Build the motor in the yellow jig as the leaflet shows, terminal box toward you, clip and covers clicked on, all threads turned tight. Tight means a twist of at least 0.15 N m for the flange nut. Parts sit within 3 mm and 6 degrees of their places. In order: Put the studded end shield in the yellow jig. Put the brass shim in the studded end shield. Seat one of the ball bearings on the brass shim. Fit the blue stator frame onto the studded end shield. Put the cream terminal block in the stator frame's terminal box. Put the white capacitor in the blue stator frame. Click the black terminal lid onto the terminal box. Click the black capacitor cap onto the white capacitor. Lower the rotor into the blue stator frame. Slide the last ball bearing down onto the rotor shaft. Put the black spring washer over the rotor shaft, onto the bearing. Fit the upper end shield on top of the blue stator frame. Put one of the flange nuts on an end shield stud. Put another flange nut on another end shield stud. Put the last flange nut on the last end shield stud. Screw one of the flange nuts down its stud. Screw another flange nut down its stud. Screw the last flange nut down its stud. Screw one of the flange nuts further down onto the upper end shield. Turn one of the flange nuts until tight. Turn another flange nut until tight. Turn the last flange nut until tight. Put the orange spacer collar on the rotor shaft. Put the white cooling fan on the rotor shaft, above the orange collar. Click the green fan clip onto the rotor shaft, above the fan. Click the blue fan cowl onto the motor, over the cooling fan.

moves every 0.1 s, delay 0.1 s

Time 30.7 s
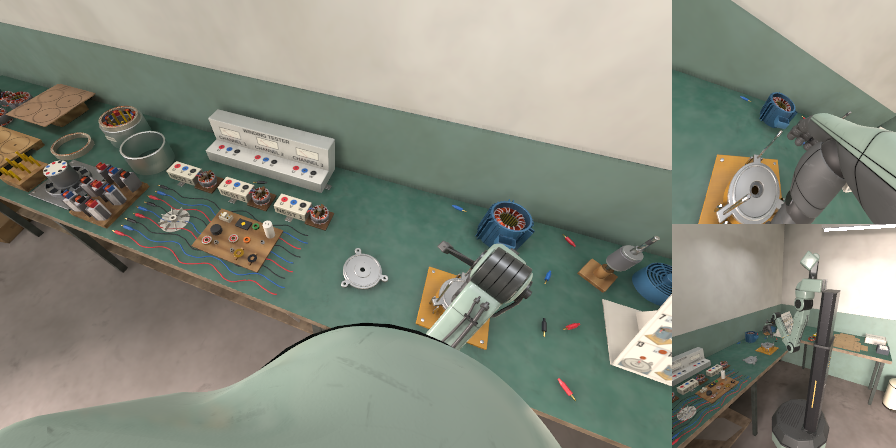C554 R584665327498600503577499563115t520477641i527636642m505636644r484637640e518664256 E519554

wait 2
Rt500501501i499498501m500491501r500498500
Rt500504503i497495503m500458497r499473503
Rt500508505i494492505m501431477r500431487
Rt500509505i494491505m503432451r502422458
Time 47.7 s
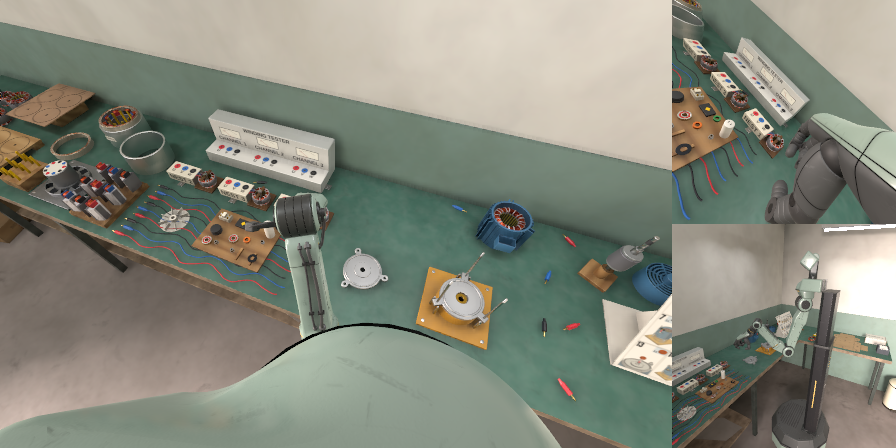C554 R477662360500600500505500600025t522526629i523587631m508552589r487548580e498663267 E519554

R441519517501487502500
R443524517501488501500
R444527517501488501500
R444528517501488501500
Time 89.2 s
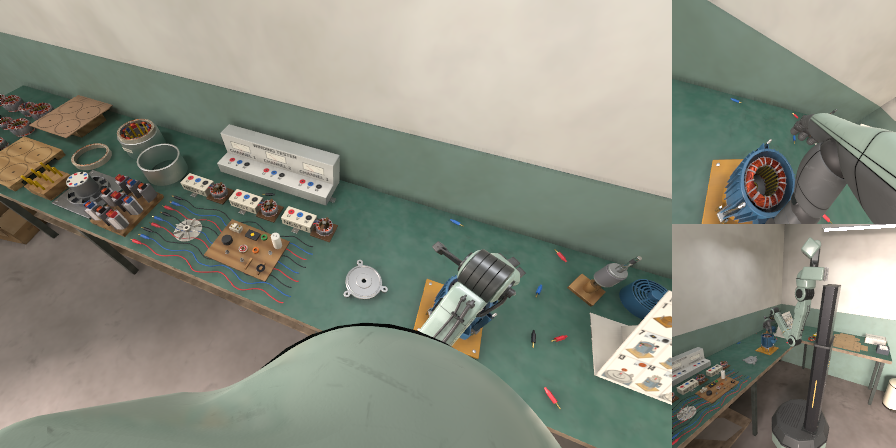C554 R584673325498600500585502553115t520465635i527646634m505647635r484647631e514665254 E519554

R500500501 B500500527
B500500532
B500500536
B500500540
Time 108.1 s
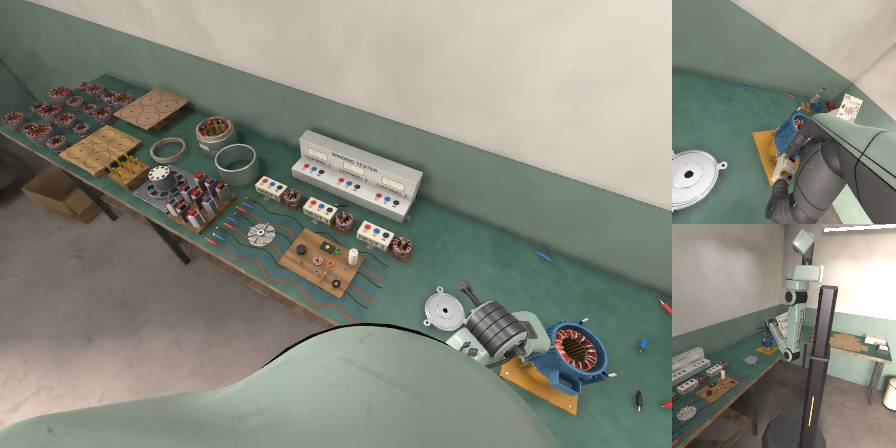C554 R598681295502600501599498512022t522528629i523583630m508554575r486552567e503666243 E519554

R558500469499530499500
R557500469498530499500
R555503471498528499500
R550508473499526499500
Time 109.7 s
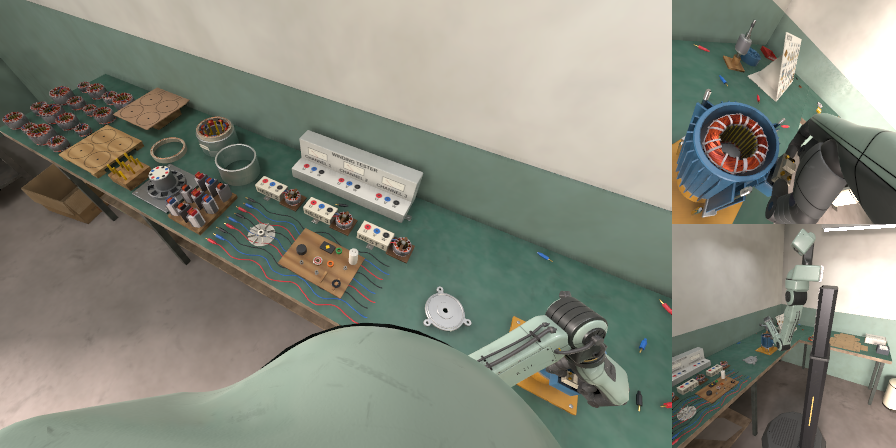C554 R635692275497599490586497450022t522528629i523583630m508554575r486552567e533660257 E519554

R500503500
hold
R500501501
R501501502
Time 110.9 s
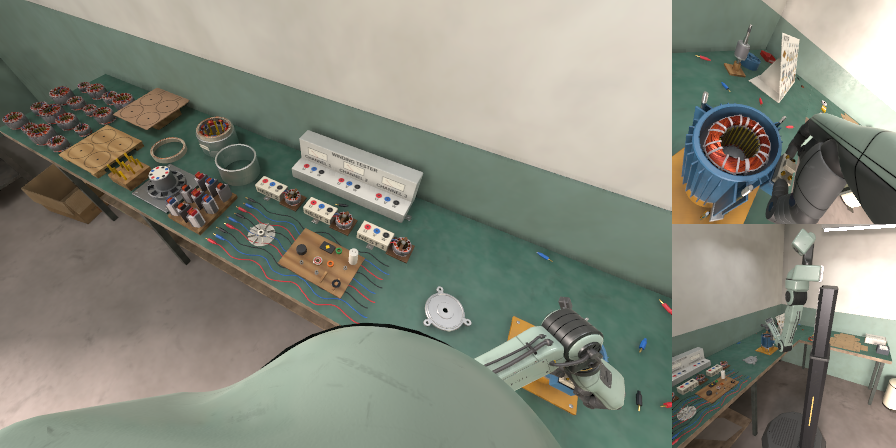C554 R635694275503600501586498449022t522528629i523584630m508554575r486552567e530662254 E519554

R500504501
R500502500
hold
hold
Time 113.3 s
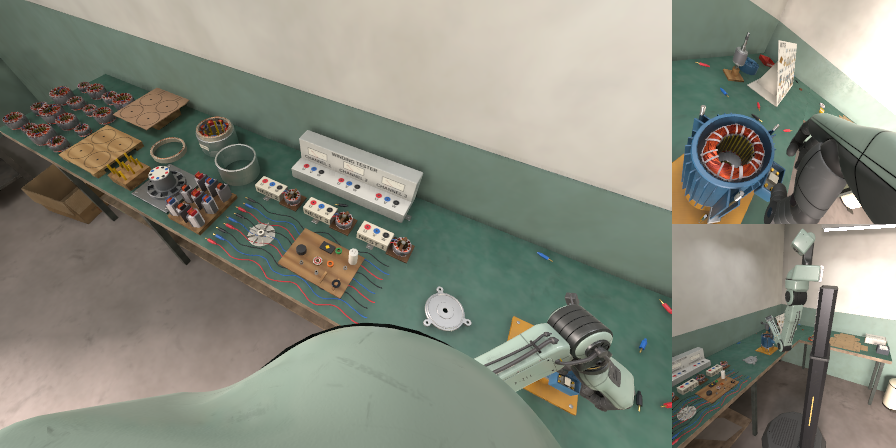C554 R635687275504600500586497449030t522522630i522591631m508552589r487548580e531661255 E519554

R500498500
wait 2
Rt500499501i500501502m500500501
Rt501494509i501508511m499501513
Rt501483517i502521518m498511537
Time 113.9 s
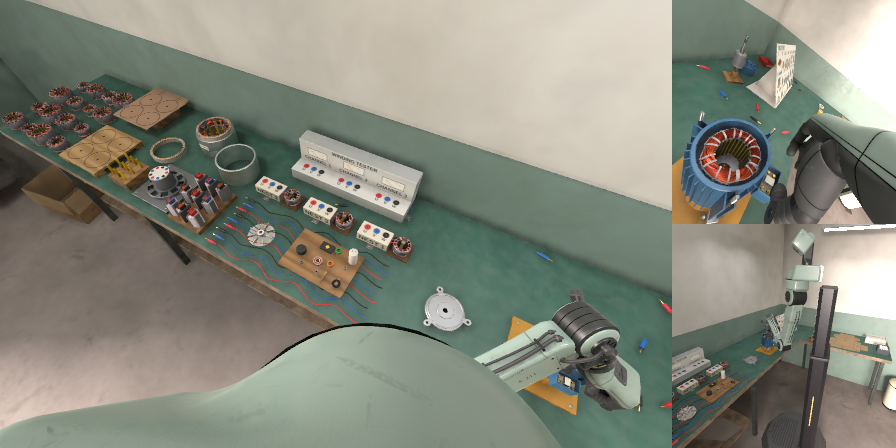C554 R635685275503600500586497449030t522522630i522591632m508552590r487548580e532661255 E519554

Rt501472516i506529514m499545554
Rt498472509i507520507m501563545
Rt498483502i507508502m502557522
Rt497493499i504504499m502533503
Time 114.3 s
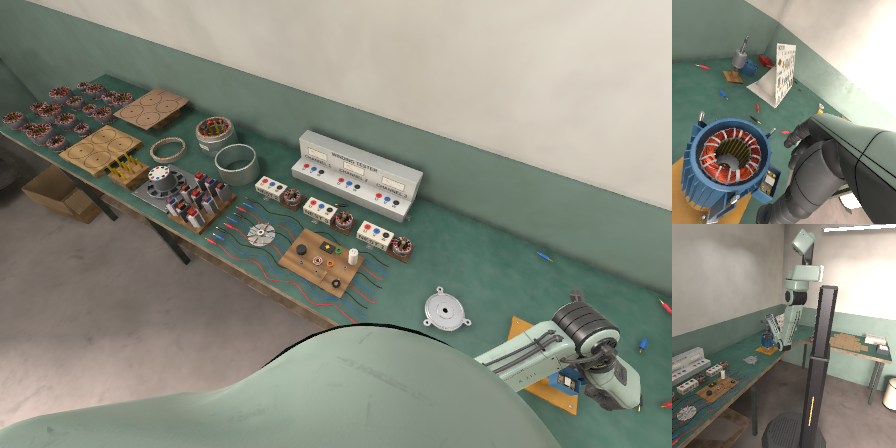C554 R635685275503600500586497449092t522495648i527621650m506591646r487548580e532661255 E519554

Rt498498499i502503499m501515499
hold
hold
Rt500499500
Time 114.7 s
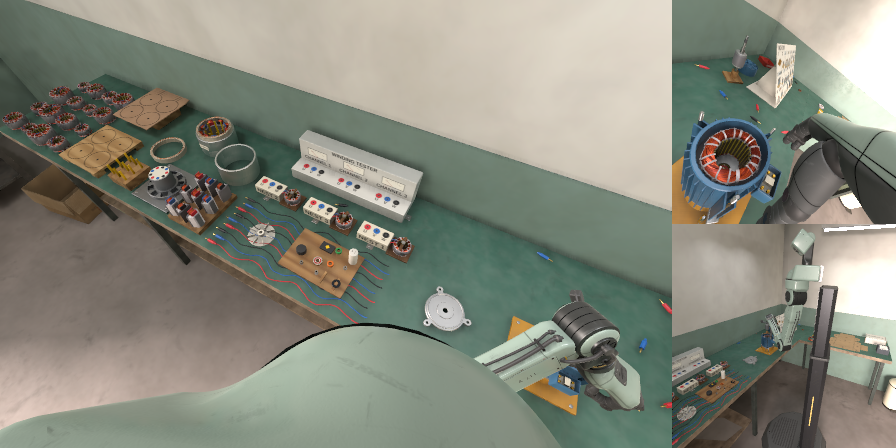C554 R635685275503600500586497449115t519488647i531625649m508626650r487548580e532661255 E519554

hold
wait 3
R492492503500498500500t500505501i500497501m500499500
R482484508500495500500t500509501i500493501m500495500
R466484515500490500500t500512501i500490501m500492500
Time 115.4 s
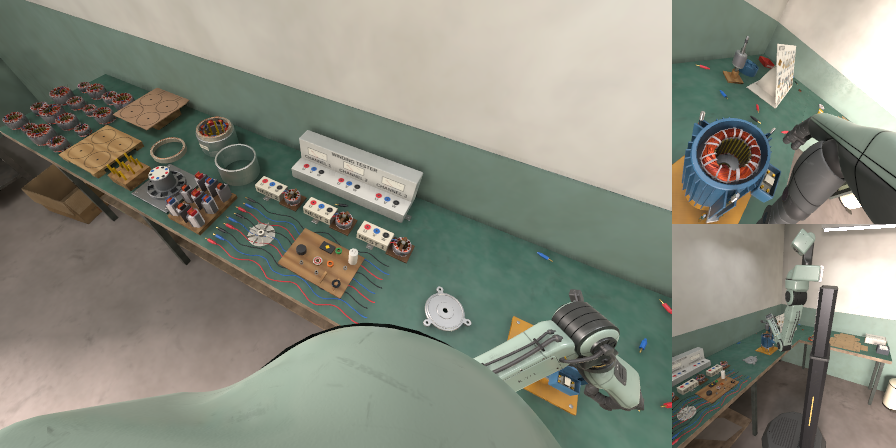C554 R633683276503600500587497450115t519488648i531625649m508626650r487548580e531661255 E519554

R451488521500486501500t500511500i500489500m500490500
R444491525500484501500t500511500i500490499m500490500
R443493527500483501500t500511500i500490499m500489500
R444496529500482501500t500511500i500490500m500489500
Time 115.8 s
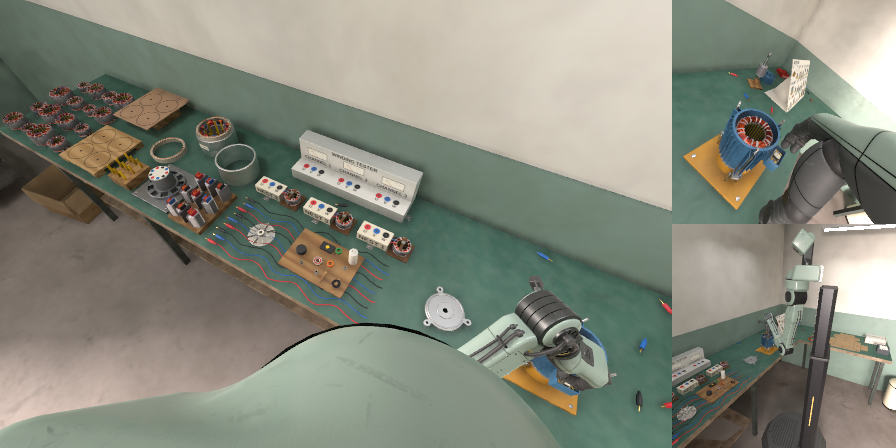C554 R615677284503600501595497468091t519503648i531611650m508615650r487548580e519664252 E519554

R445498531500482501500t500511500i500490500m500489500
R446499534500482502500t500510500i500489500m500489500
R447500535501483502500t500503500i500495500m500489500
R448500537501483502500t500502500i500495500m500495500
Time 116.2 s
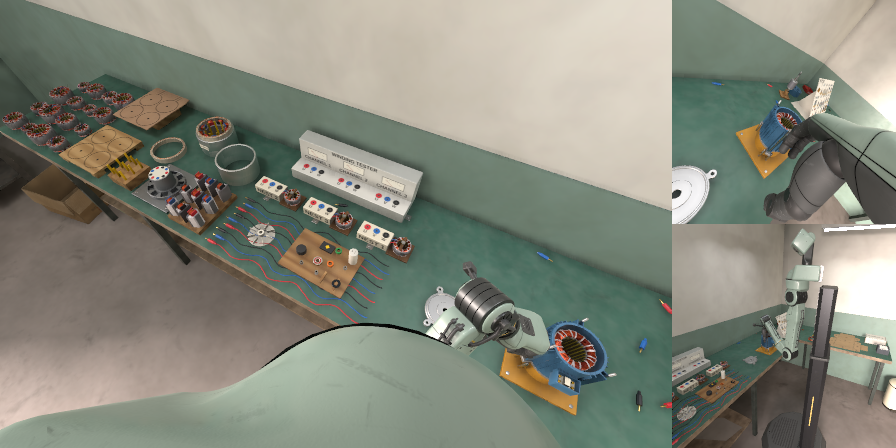C554 R590676298503600500600497494064t519516649i531598650m508601650r487548580e506666245 E519554

R449501538500482502500t500502500m500496500
R450502539500482502500i500498500m500499500r500500499
R451503541500482502500t500499500r500499500
R453508543500482501500t500499500r500500501
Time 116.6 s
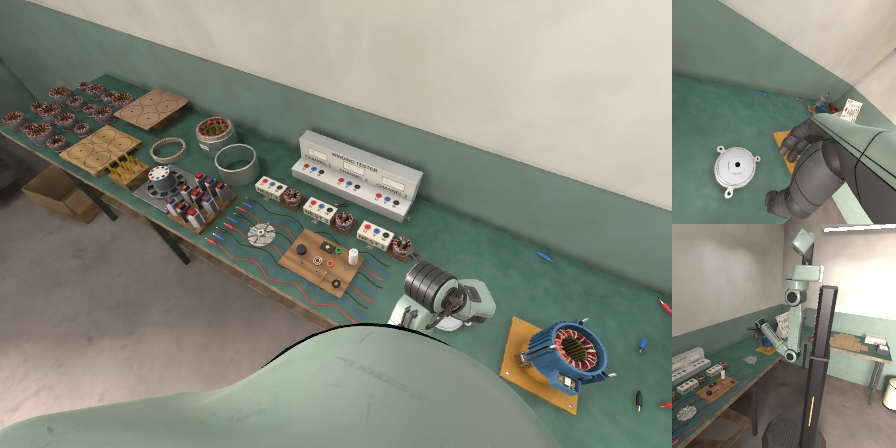C554 R568676314502600501598498520056t519519649i531593650m508594650r487548580e502666241 E519554

R455513544501482501500t500504500i500498500m500497500r500500499
R458518545501483502500t500501500i500499500m500499500r500501500
R461521546501483502500t500503500i500499500m500499500
R462524546500483501500t500499500i500501500r500500501
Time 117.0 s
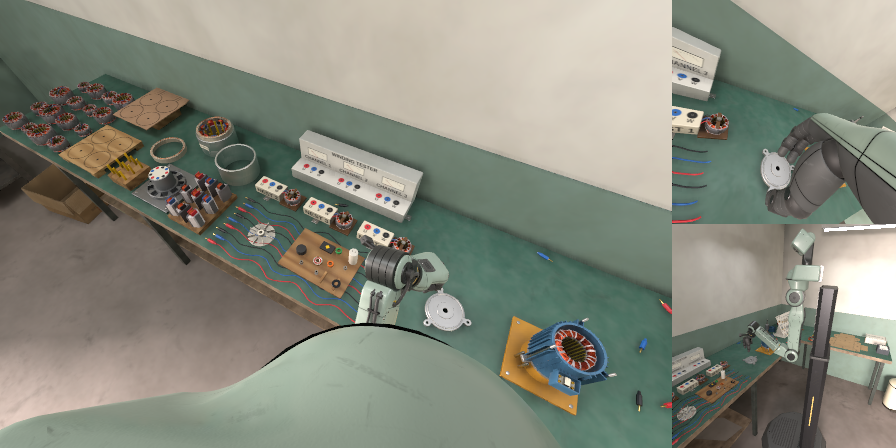C554 R549681333502600500589498545053t520520649i531592650m508592650r487548579e504666242 E519554

R462525546500484501500
R462525546501484502500
R462525546501483501500
R463524545501484501500
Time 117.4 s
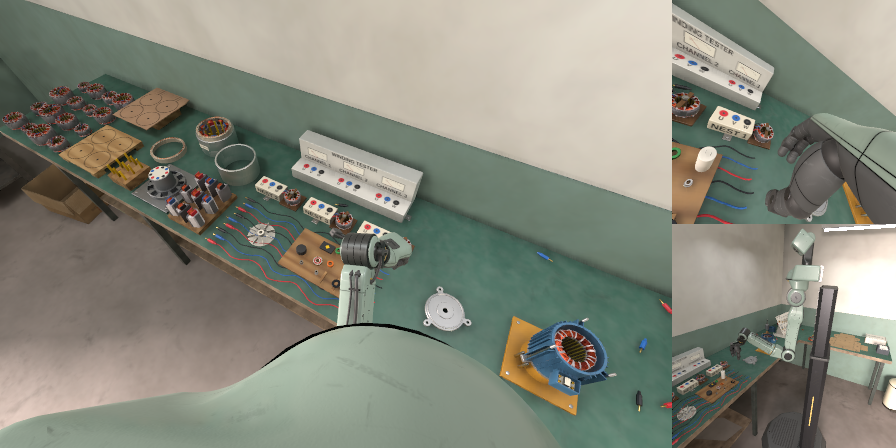C554 R532692353501600500576500565054t519519649i531593650m508592650r487548580e504665250 E519554

R466523542501485501500
R475522531501489501500
R486519518501494501500
R494512507
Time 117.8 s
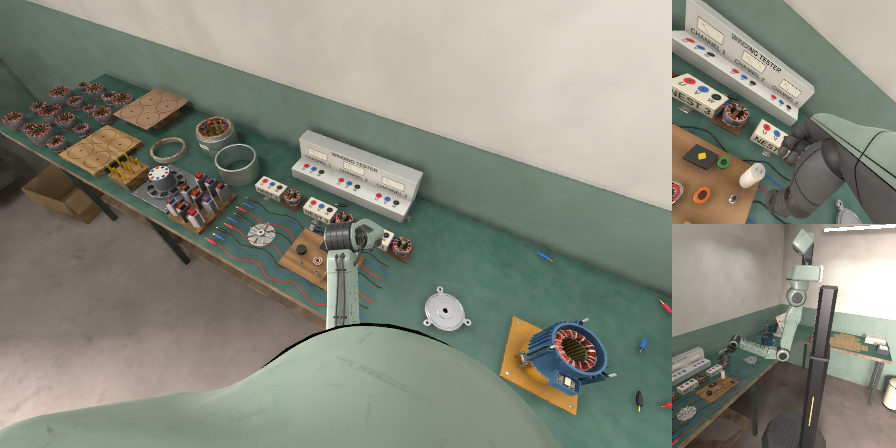C554 R518702370501600499560500580054t519519649i531593650m508592650r487548580e504664259 E519554

hold
hold
hold
R495511505
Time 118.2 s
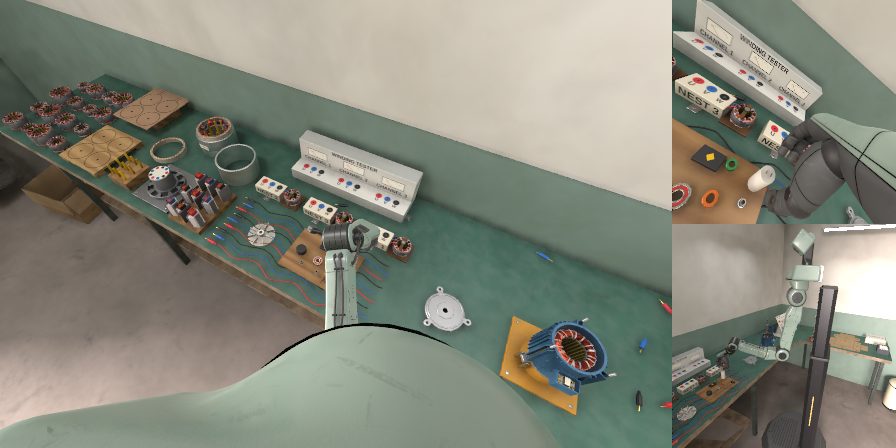C554 R516705372500600500559500581054t519519649i531593650m508592650r487548580e503664260 E519554

R492521508
R494522505
R498518501
R500511499
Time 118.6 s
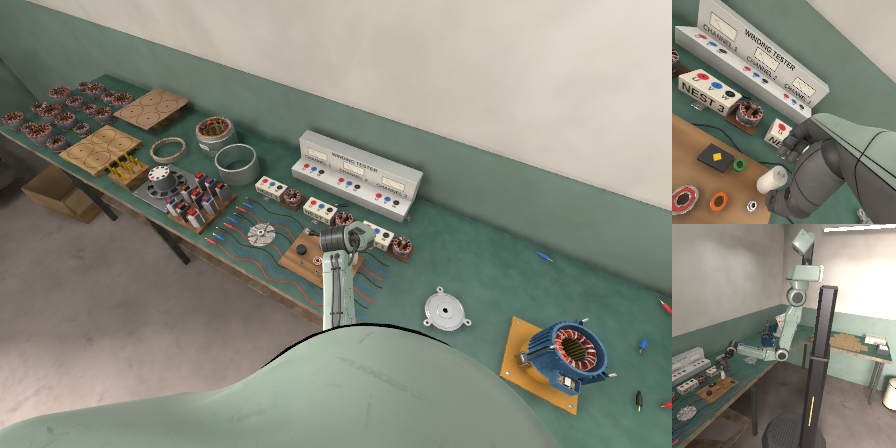C554 R514712374500600500559500581054t519519649i531593650m508592650r487548580e503664261 E519554

hold
R500500500
hold
Rt500502500i500499500m500498500
R500500500500499500500t500505500i500496500m500495500
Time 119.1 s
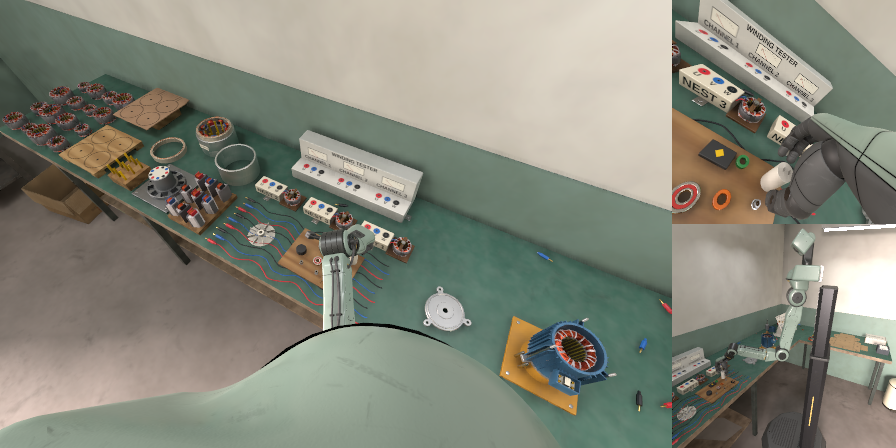C554 R514714374500600500559500581054t519519649i531593650m508592650r487548580e503664261 E519554

R500501500
Rt500504500i500496500m500495500
Rt500504500i500496500m500495500
Rt500504500i500496500m500495500
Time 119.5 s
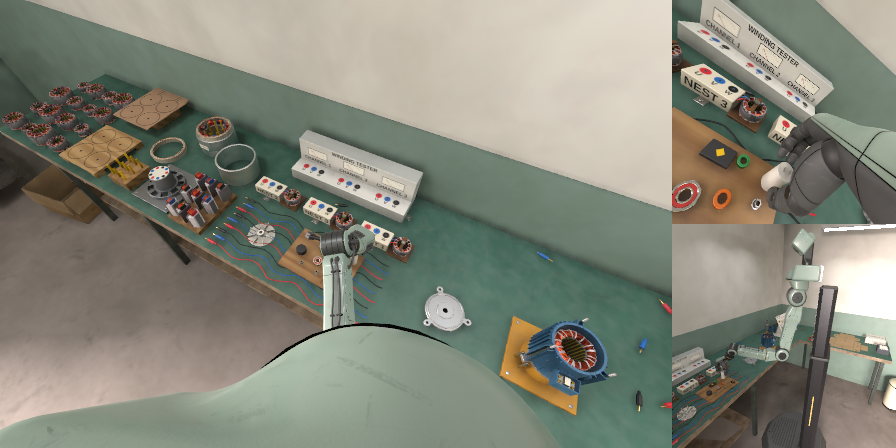C554 R514715374500600500558500581045t520524649i531589650m508587650r487548580e503664261 E519554

Rt500504500i500496500m500495500
Rt500504500i500496500m500495500
Rt500504500i500496500m500495500
Rt500504500i500496500m500495500
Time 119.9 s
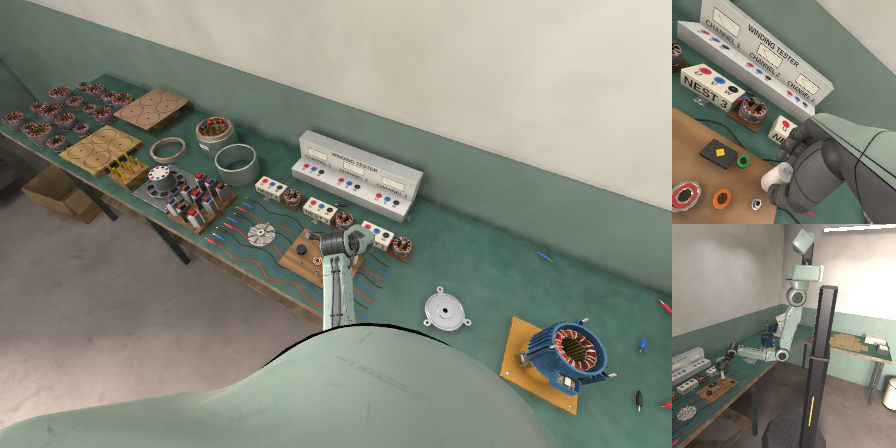C554 R514715374500600500558500581035t520528649i530584650m508581650r487548580e503664261 E519554

Rt500504500i500496500m500495500
Rt500504500i500496500m500495500
Rt499500500i500496500m499500500
Ri500496500m500501500
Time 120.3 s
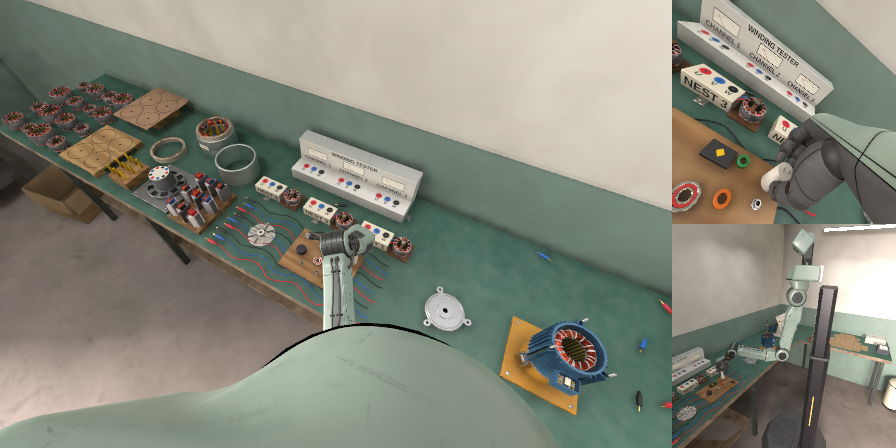C554 R514715374500600500558500581026t520532649i530579650m508576650r487548580e503664261 E519554

Ri500496500
Ri500496500
Ri500496500
Ri500498500
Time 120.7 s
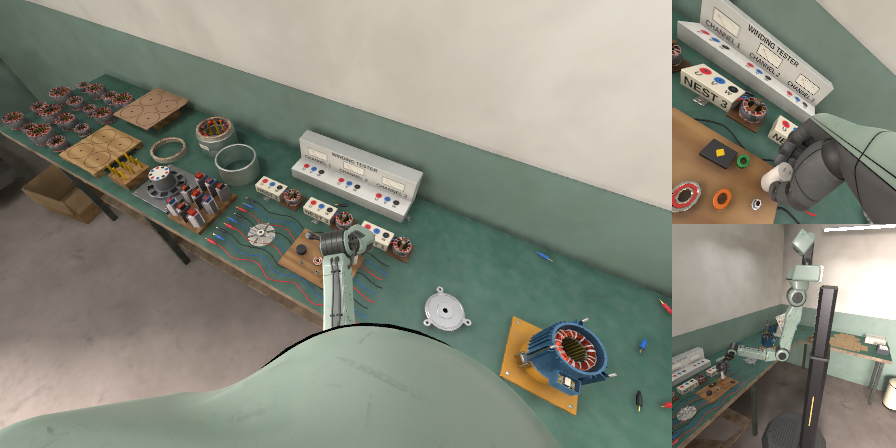C554 R514715374500600500558500581025t519531649i531574650m508577650r487548580e503664261 E519554

Rt501507499m500497499r500500499
R500500499500501500500t501510498i500498499m500496498r500500496
Rt501508499i500499499m500497499
Ri499497499m500496499r500500496
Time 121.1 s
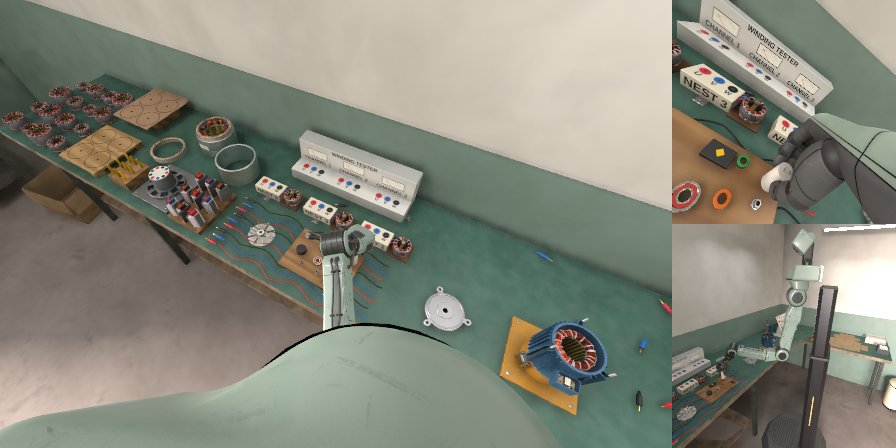C554 R514715374500600500559500581023t519533649i531573650m508576650r487548579e503664261 E519554

Rt501508498i499496499r500500497
Rt501509498r500500497
Rr500500497
Rm499495498r500501497
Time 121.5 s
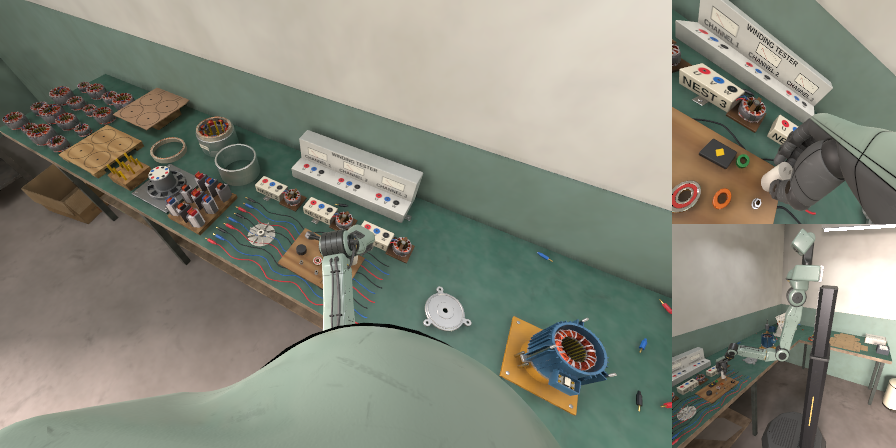C554 R514715374500600500559500581022t520533649i531573650m508576650r487549574e503664261 E519554

R500498500r500501497
R503488498
R510477495500499500500m500496498r500501497
R525470487500498500500
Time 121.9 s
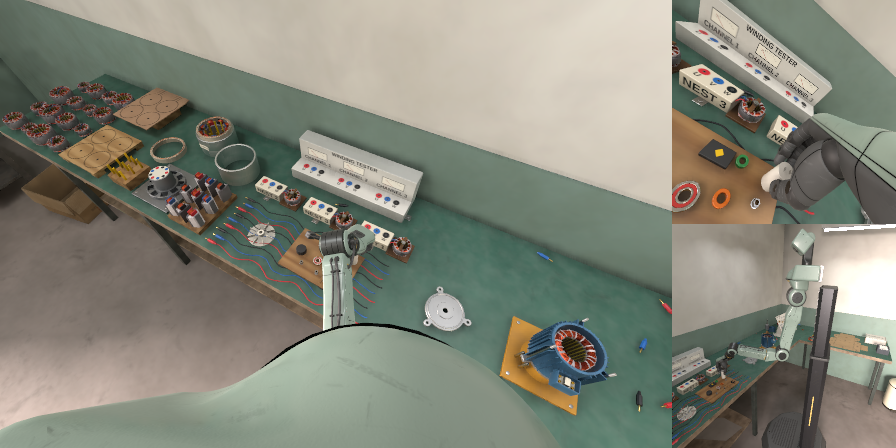C554 R515713373500600500559500581022t520533649i531573650m508576650r487549570e503664260 E519554

R539467480500498500500
R545467476500498500500t500510497i499496498m500494498r500502499
R546467476500498500500t500511497i499495498
R546467476499498500500t500512497
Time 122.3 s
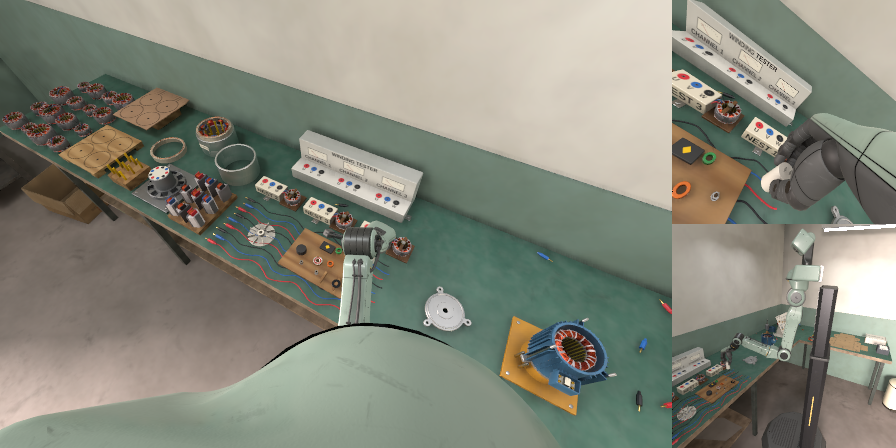C554 R529699366500600501556499583021t520534649i531573650m508576650r487551568e505665256 E519554

R546468476499497500500
R546467476
R547467476499498499500m500493498
R547469475499497499500
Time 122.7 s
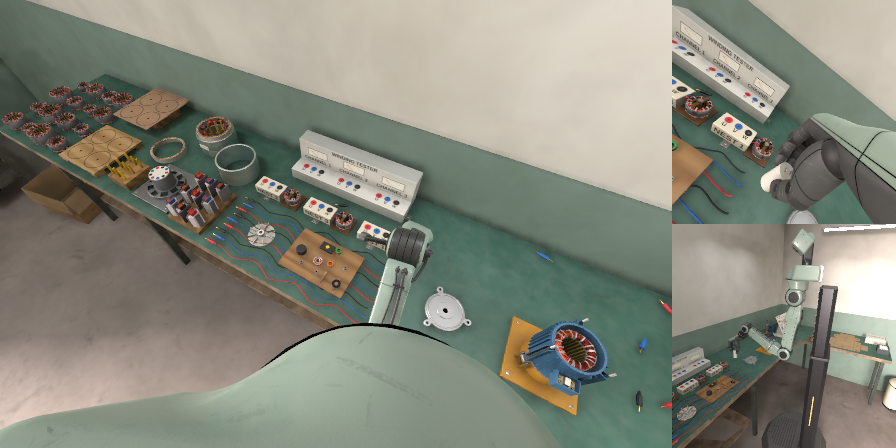C554 R550684355499600501553500585021t519534648i531573649m508576650r487552568e509665255 E519554

R548471475
R550474475500498500500
R552478474500497500500
R553485472499497500500
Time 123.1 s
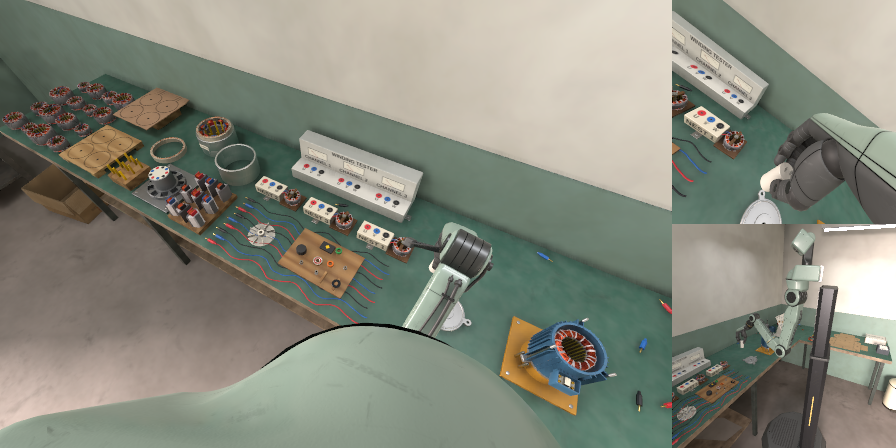C554 R571671344499600501550499587021t520534648i531573649m508576650r487552568e517664259 E519554

R554490472499498499500
R554494472499498499500
R554498472499497500500
R554499472500497500500
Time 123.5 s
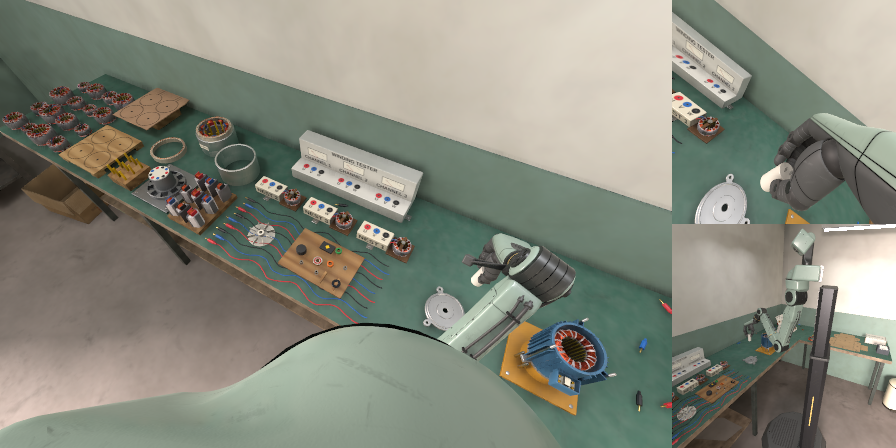C554 R594666331499600500546500589021t520534648i531573649m508576650r487552568e529661261 E519554

R554500471500498499500
R554500471500498499500
R554499471500497499500
R555499472499497499500
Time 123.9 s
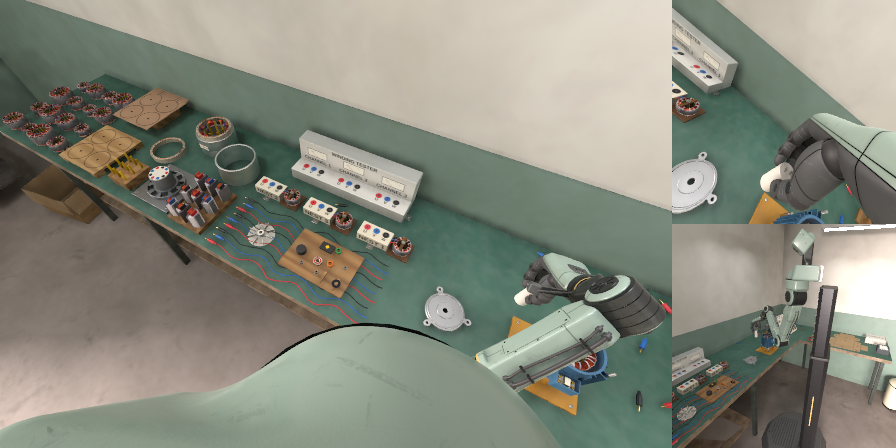C554 R618666318499600501542500591021t520534648i531573649m508576650r487552568e544656260 E519554

R554500472499498499500
R554500472500498499500
R553500472500497499500
R552500472500497499500
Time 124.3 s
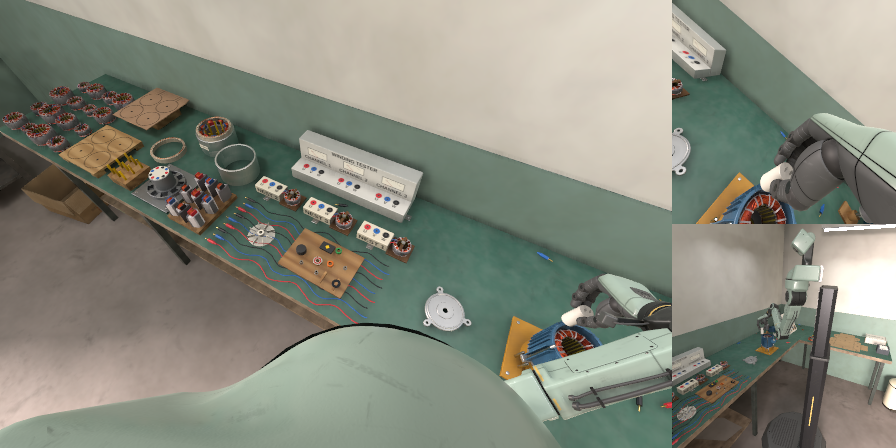C554 R642667306499600500538500593021t520534648i531573649m508576650r487552568e561647257 E519554

R549502474500498499500
R537519481500499499500
R522539489500499499500
R509542495
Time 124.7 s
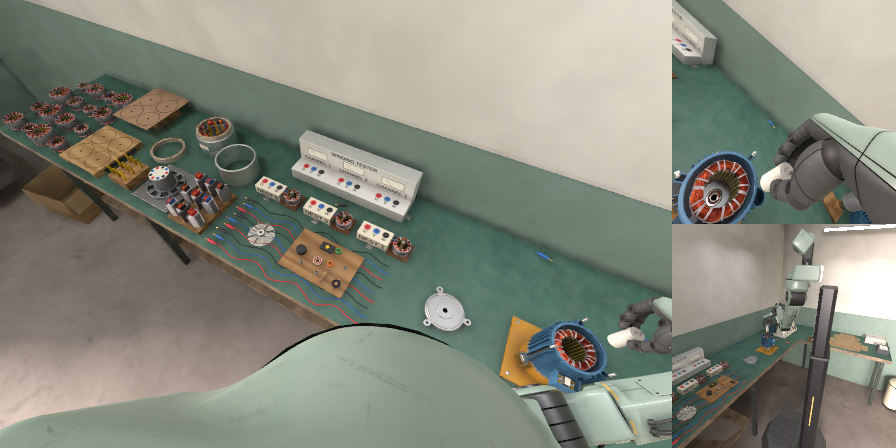C554 R663670295499600501534500594021t520534648i531573649m508576650r487552568e576635253 E519554

R502532500
R499519502t499511497m500493497
hold
hold
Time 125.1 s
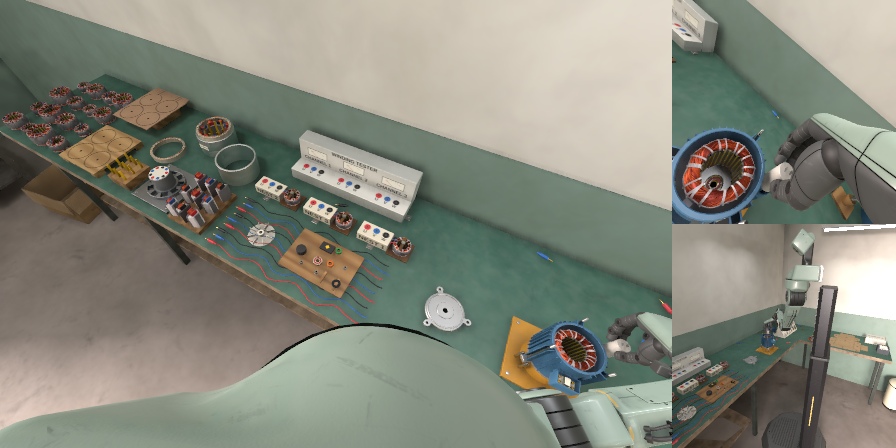C554 R666684293499600500534500594021t519534648i531573649m508576650r487552568e576635252 E519554

R497504501500500497500
R495508501500500495500t499508498i500498499m500495498
R496510501
R499509501t500508498
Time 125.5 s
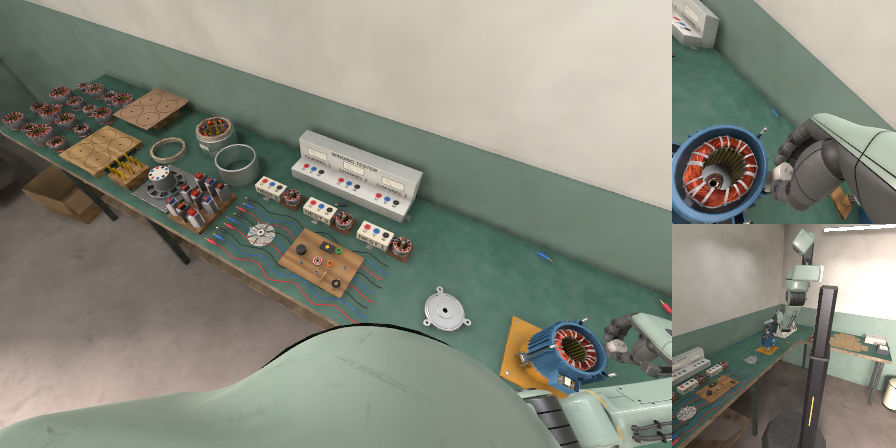C554 R665686293503600500534499594021t519534648i531572649m508576650r487552568e573638252 E519554

R500513500
R500516500
R500515500
R499512500
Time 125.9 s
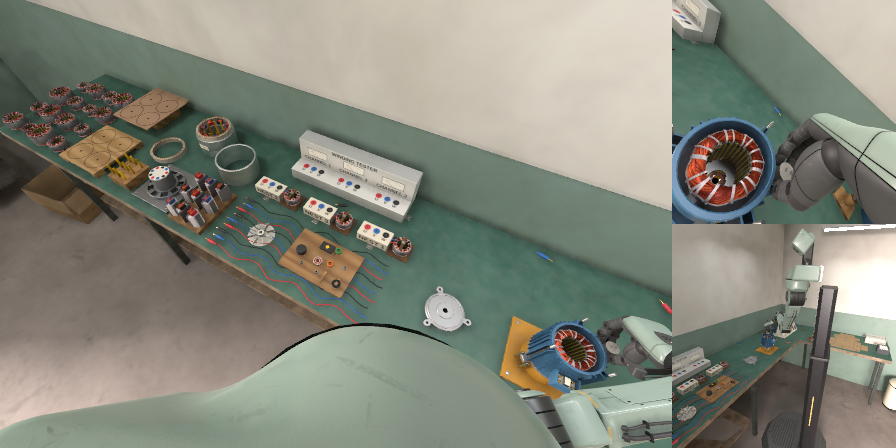C554 R665692294504600500534498594021t519534648i531573649m508576650r487552568e572639252 E519554

R499507500500500499500
hold
hold
hold
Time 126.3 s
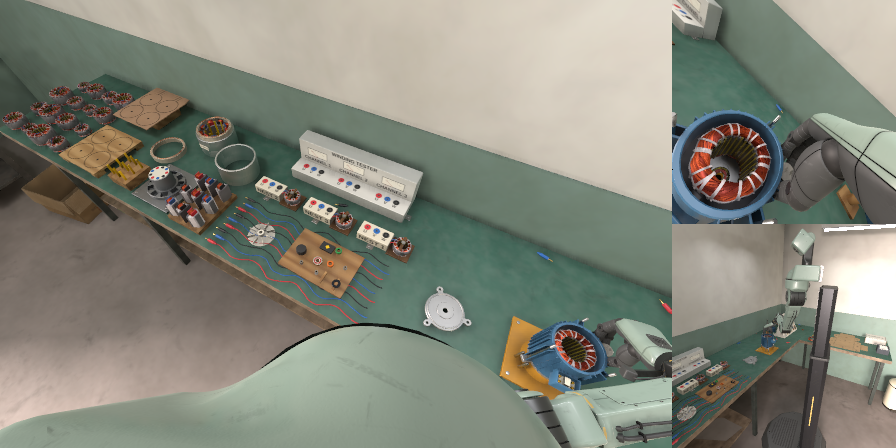C554 R665695293504600500533498594021t519534648i531573649m508576650r487552568e572639252 E519554

Rt500506499i499498500m500496499
Rt500502500i500499500m500499500
Rt500499500i500501500m500501500
R500499500
Rt500499500i500501500m500501500
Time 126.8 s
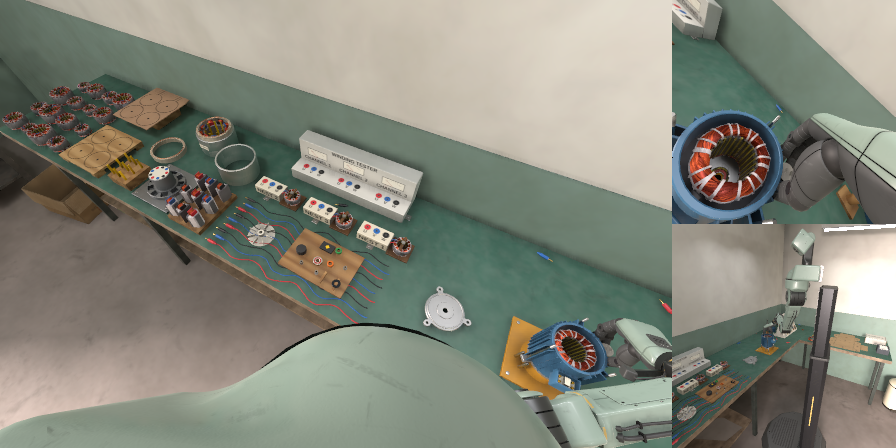C554 R665695294505600500534498594023t518533649i531573649m508577650r487552568e572639252 E519554

R500498500i500501500m500501500
R500493500t500497500i500503500m500503500
R500486500t500494499i500509500m500507499r500498503
R499481500t501495500m500506500r500497507
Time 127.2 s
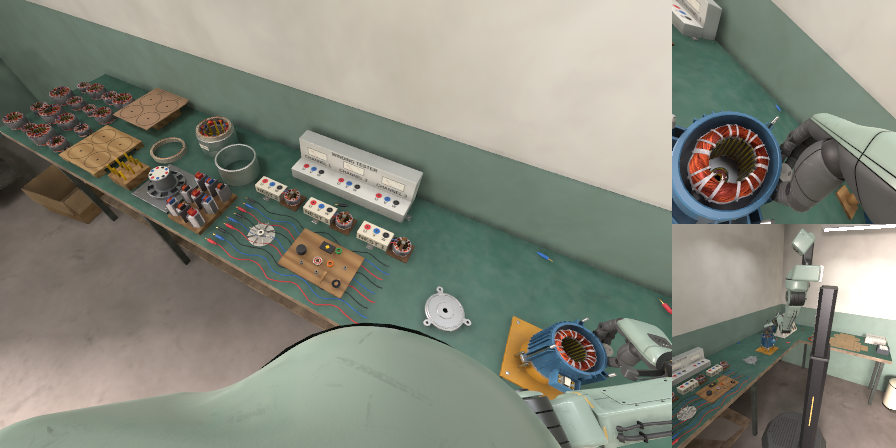C554 R665694294505600500534498594027t518531649i531575649m508579650r487552568e572639252 E519554

R499480500t501498500i500507501m500504500r500497508
R500480500r500498507
R500482500r500499505
R500490500
